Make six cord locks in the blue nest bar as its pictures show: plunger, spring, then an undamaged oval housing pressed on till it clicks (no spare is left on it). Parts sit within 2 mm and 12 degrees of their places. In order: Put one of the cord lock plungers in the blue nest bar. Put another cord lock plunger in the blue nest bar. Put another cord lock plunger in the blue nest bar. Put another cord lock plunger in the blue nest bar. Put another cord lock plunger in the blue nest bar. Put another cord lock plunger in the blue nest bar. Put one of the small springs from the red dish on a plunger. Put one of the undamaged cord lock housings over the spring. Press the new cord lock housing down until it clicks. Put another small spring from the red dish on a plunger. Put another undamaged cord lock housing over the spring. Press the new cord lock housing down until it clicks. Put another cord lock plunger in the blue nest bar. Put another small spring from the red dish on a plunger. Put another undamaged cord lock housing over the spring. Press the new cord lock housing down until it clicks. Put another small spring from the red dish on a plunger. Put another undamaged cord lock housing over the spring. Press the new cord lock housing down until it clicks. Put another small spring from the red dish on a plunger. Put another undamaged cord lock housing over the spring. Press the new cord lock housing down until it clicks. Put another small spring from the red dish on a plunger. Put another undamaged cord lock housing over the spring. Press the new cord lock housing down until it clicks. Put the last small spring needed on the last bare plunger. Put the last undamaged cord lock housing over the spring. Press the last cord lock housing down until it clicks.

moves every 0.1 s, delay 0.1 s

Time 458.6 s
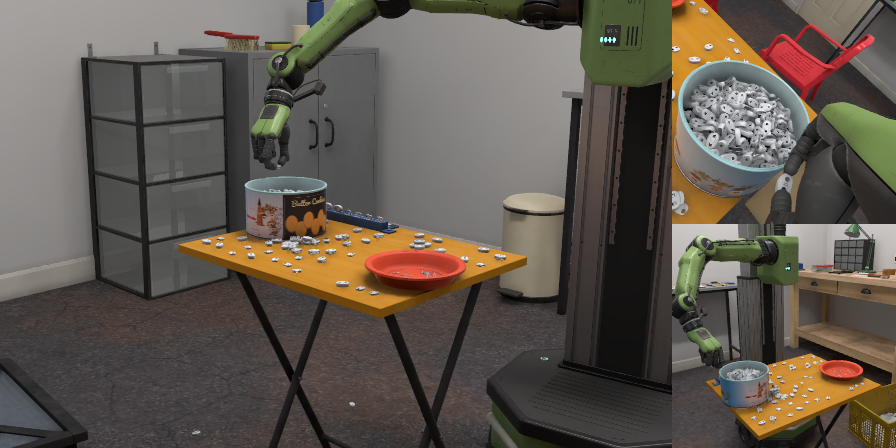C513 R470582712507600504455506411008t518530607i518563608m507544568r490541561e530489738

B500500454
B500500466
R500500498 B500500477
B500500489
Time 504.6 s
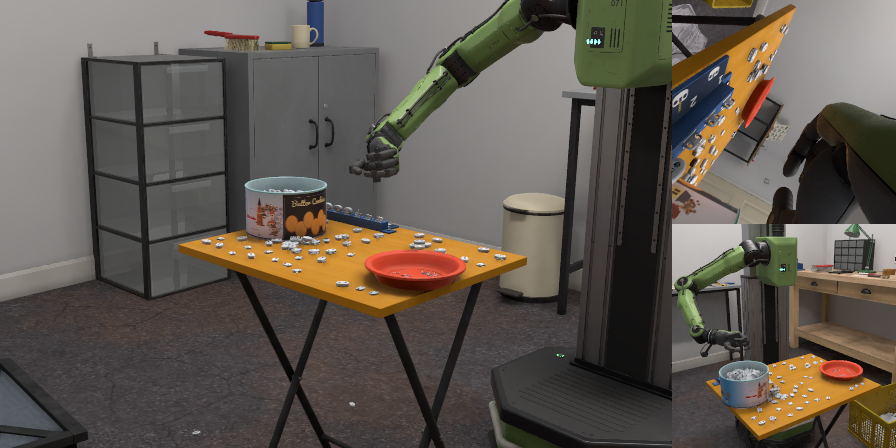C513 R513581694429511430570500429005t517533606i518561608m506543574r490541566e576531782

R500499498500500500500 B500500552
B500500562
R501499499 B500500569
B500500573
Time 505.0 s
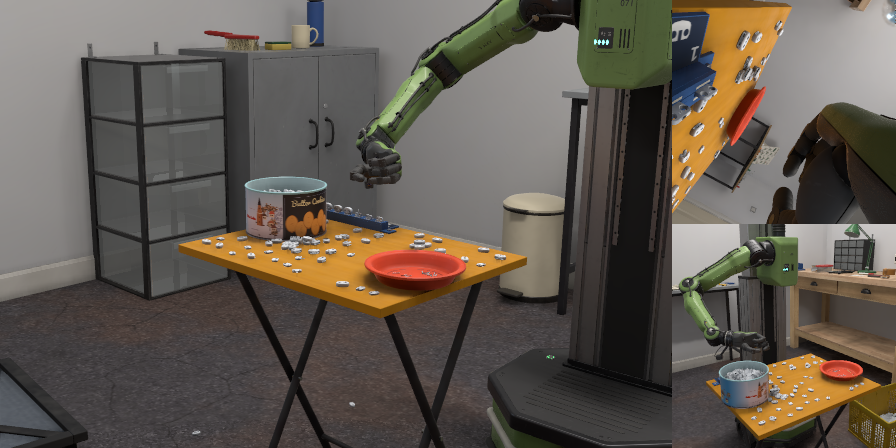C513 R515581671441511420581500441005t517533606i518561608m506543574r490541566e564531770

B500500572
B500500568
B500500560
B500500549
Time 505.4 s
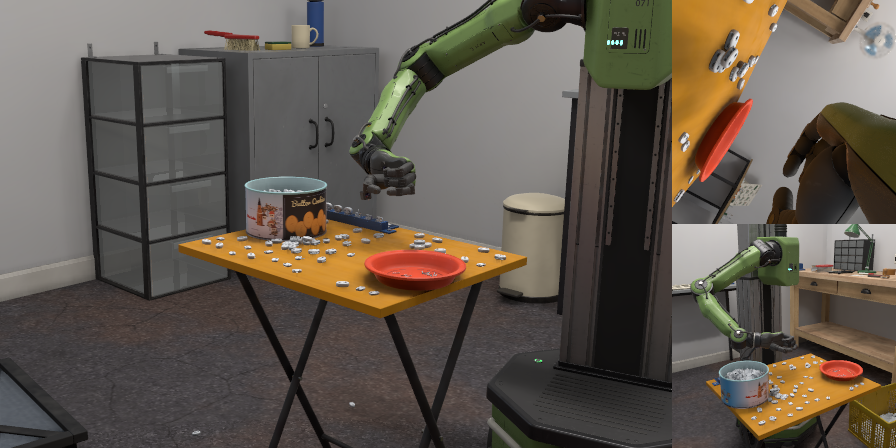C513 R523581643459511409591500459005t517533606i518561608m506543574r490541566e550531750

R500500501 B500500536
B500500520
hold
R499500501
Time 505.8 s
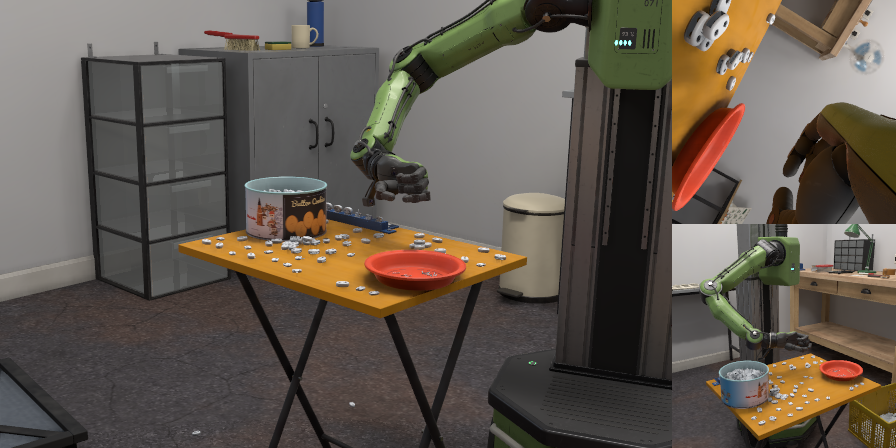C513 R528581631468511406595500467005t517533606i518561608m506543574r490541566e545531738

hold
R500500500
hold
hold
R495501497504503495500t500493500i499507500
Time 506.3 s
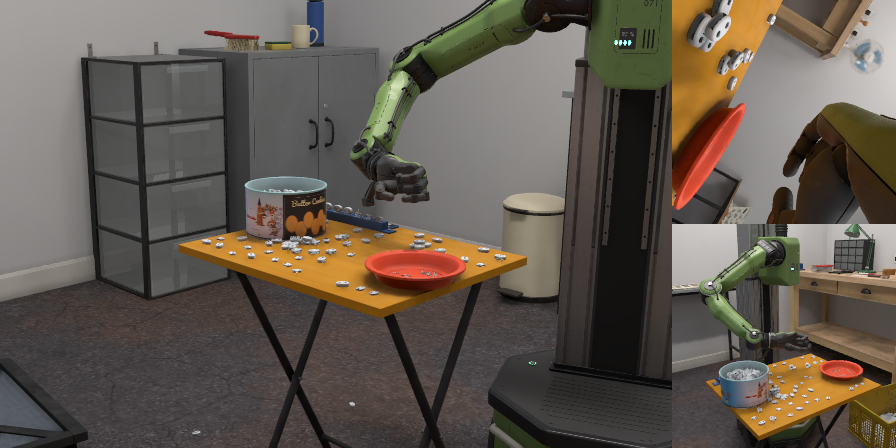C513 R528581632467511406594500467005t517533606i518561608m506543574r490541566e545531738

R490501493508506490500
R484501490511509485500
R481501489514511481500
R479501490515513479500
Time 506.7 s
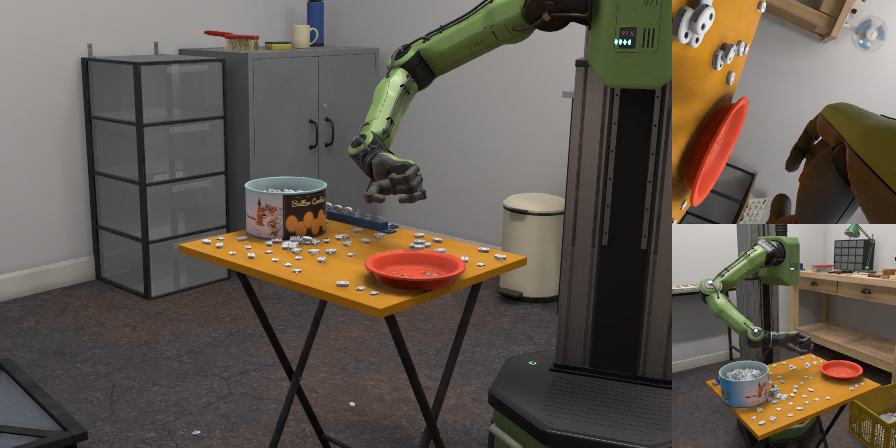C513 R523582630462525411591491459014t517526606i517568608m506543574r490541566e543529737

R479499492515514479500
R481497494514515479500
R482495496514516480500
R482494498514517480500
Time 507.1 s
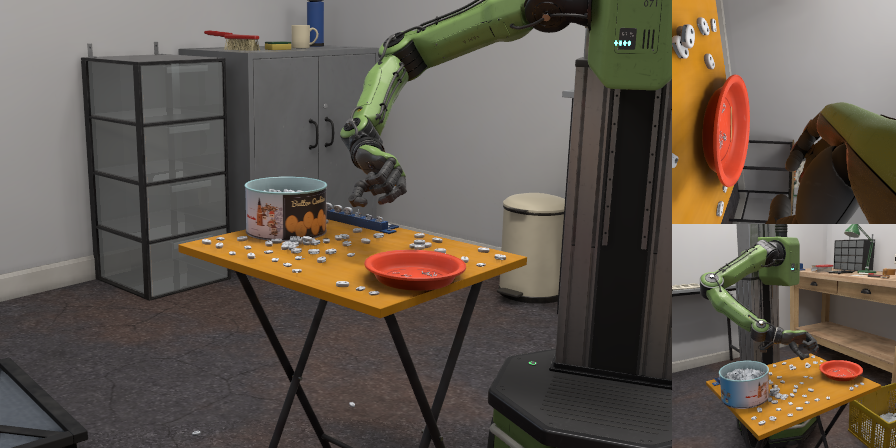C513 R515583627459555427575475439015t517526606i517568608m506543574r490541566e537523733

R482494500514517481500
R483493501513518481500
R484493501512519481500
R486492501512520482500
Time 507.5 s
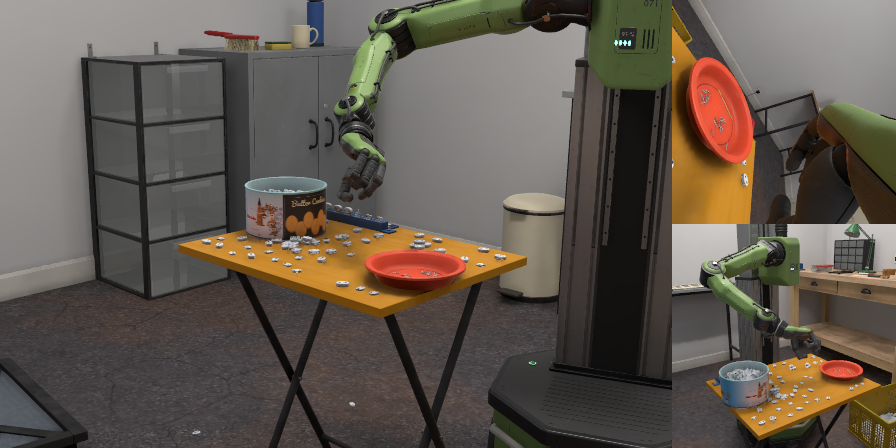C513 R507581628463579451549472418015t517526606i517568608m506543574r490541566e531510728

R486493501512520482500
R487494501512521483500
R486496500512521483500
R487497499511522484500
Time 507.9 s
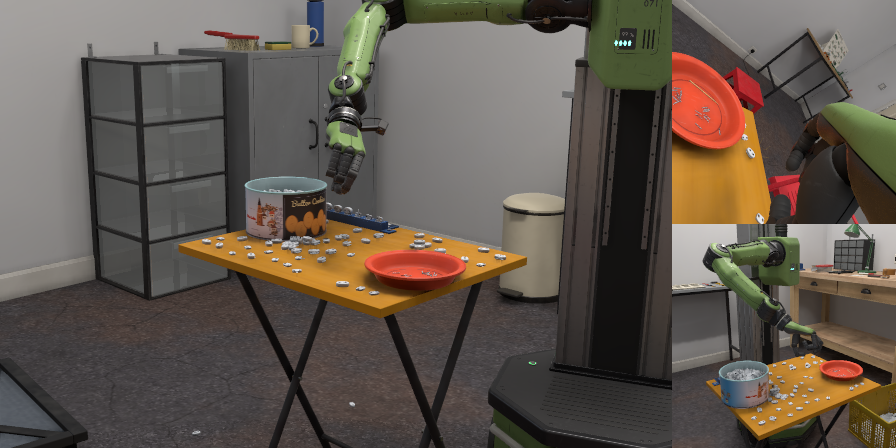C513 R501579629475594475515479404015t517526606i517568608m506543574r490541566e526494718

R488500496510523484500
R488502494510523485500
R488505492510522486500
R491505491508519489500
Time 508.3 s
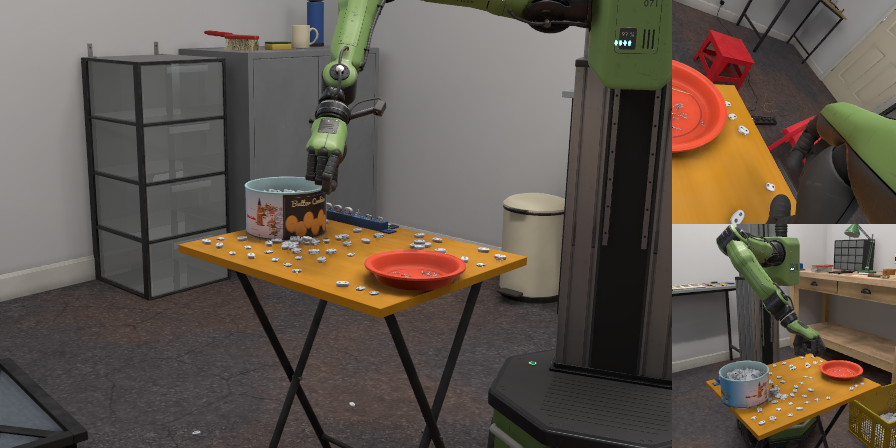C513 R496579629493600495480494402015t517526606i517568608m506543574r490541566e524480701

R495505492506515492500
R497503496503509496500
hold
hold
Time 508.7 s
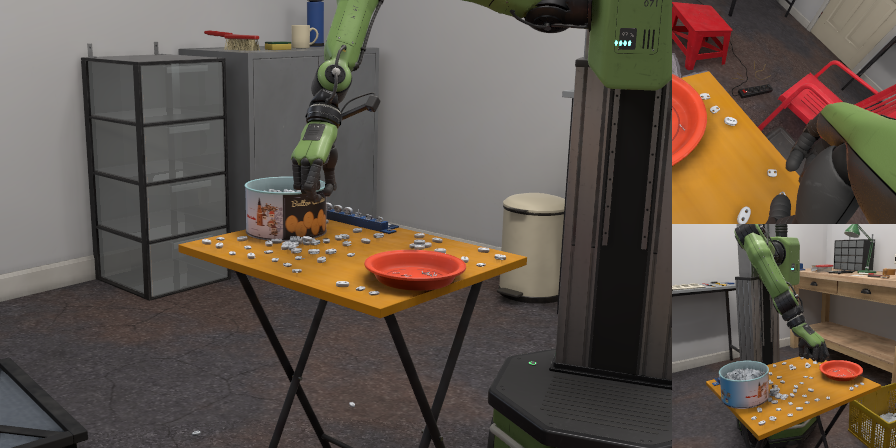C513 R494581626506600504459506409015t517526606i517568608m506543574r490541566e525476687

hold
hold
R500504500e500504499
R500511500e500511499
R500520500e500518498
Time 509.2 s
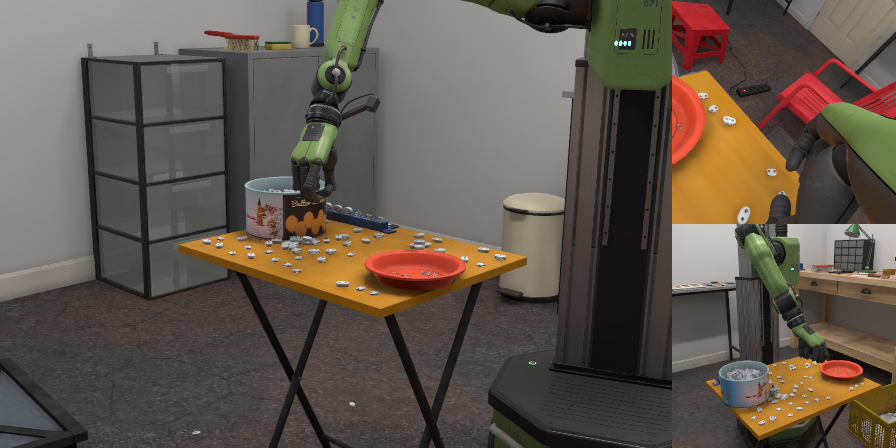C513 R494582627506600504459506409015t517526606i517568608m506543574r490541566e525477687

R500526499e500522496
R500528499e500523495
R500526499e500523498
R500524500e500523499
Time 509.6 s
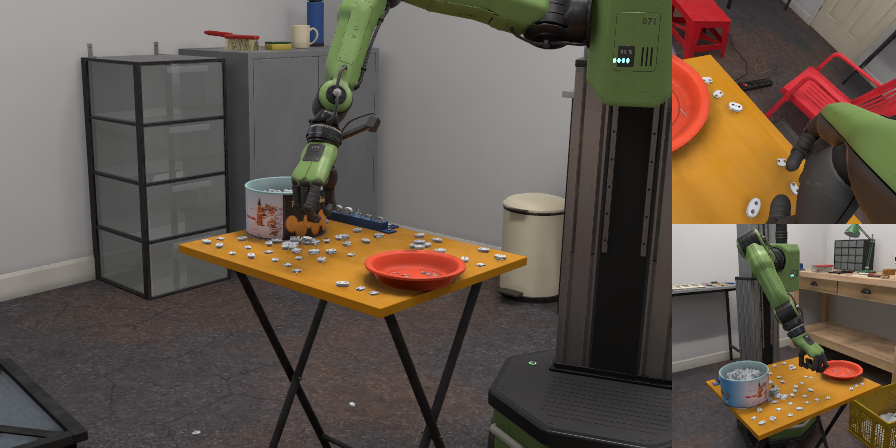C513 R494591627505600505458507409015t517526606i517568608m506543574r490541566e525486686

R500524500e500523500
R500523499e500522501
R500518499e500522504
R499509499499499499500e500513503
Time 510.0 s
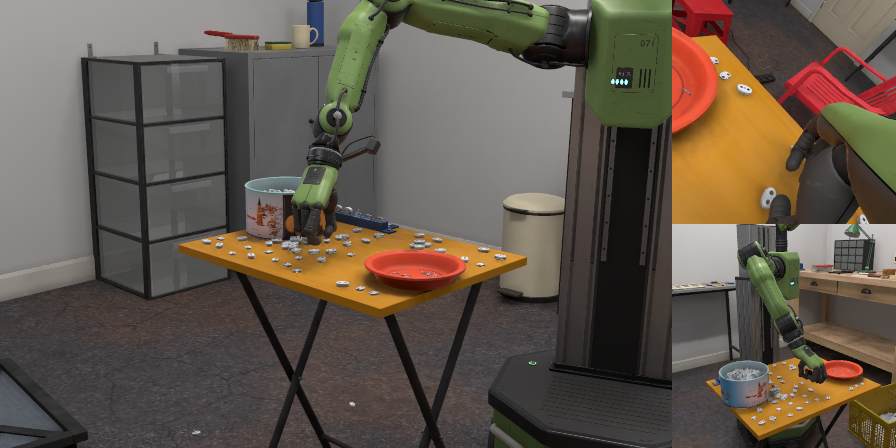C513 R494601627505600505458507409015t517526606i517568608m506543574r490541566e525496686

R499502500
hold
hold
hold
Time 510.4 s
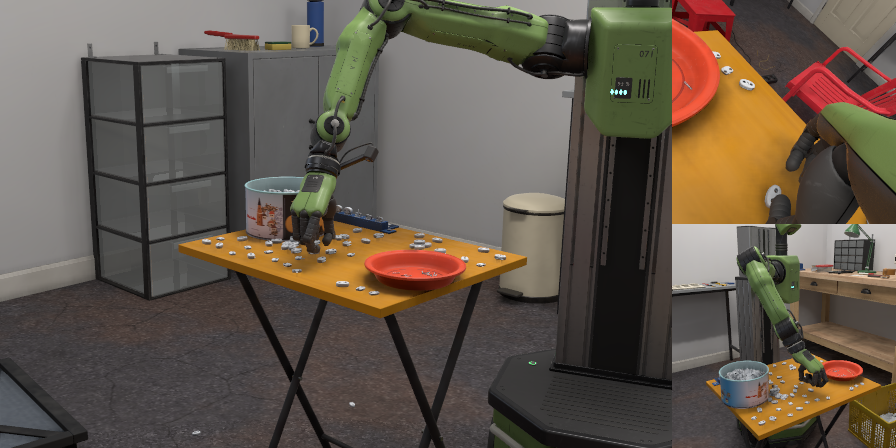C513 R494604626506600504459506409015t517526606i517568608m506543574r490541566e525499687

R500501502
R500501503500499500500
hold
hold
